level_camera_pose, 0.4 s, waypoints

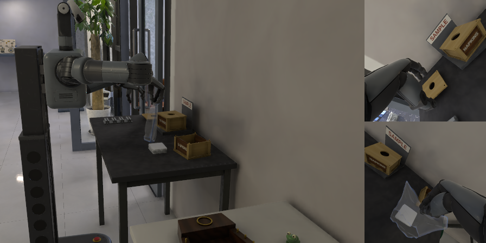R -134 382 1756, -12 99 -4, 92 13 36, 0, tips 16 40 125, 24 48 124, 6 52 126, -13 47 121. L -287 476 2252, 19 95 26, -93 26 -25, 66, tips 16 -5 123, 27 -88 125, 6 -88 124, -16 -88 121. Base. Camera 1460, 1 26 96, 100 -2 0
R467596689488599496592513536000t500500500i500500500m500500500r500500500 L428619813519595526407526475066t500500500i500500500m500500500r500500500 B500500500

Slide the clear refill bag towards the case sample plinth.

R458596703488598482569521569000t503523491i499490496m500491496r500501500
